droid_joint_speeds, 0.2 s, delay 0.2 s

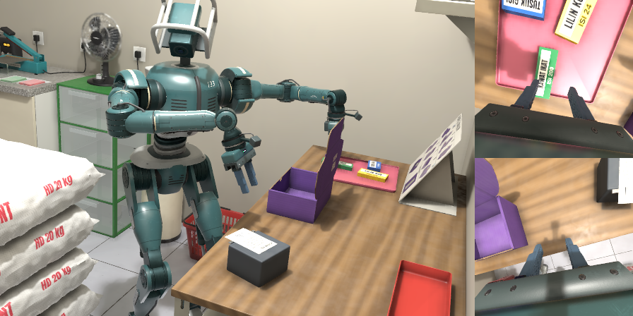R joints 90 25 -84 86 -97 73 -148, 561 -28 973, 29 29 -91, 52 -85 -10, 45. L joints 111 113 -103 112 -100 93 -140, 276 562 925, 11 9 -99, 65 -76 0, 58. Torso joints 351. Base. Camera 1725 -811 1569, -79 50 -34, 51 86 8

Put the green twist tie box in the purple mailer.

[0.00, 0.00, 0.00, 0.00, 0.00, 0.00, 0.00, 0.59, 0.08, 0.06, -0.20, -0.14, -0.09, -0.13, -0.12, 0.38, 0.001, 0.000, 0.000, 0.00]
